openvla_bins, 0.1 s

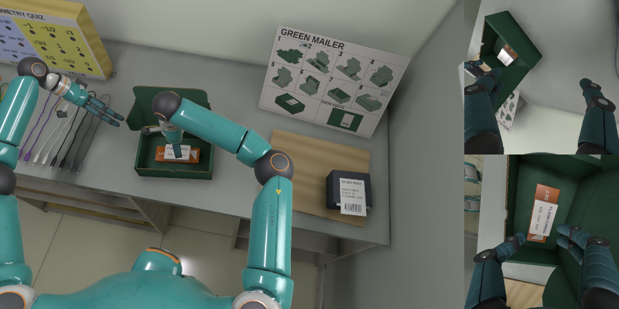R -173 -35 994, -7 35 93, -23 -91 33, 49, tips 0 -33 145, 12 32 146, -12 32 146. L -390 -134 1012, 56 36 75, -60 -44 66, 125, tips 0 72 146, 12 -70 147, -12 -70 146. Base. Camera 1855, 3 -42 -91

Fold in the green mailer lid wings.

129 128 126 132 123 116 79 128 129 128 128 127 128 128 127 128 128 128 128 128 128 128 254 128 128 128 128 128 128 128 128 128 128 128 128
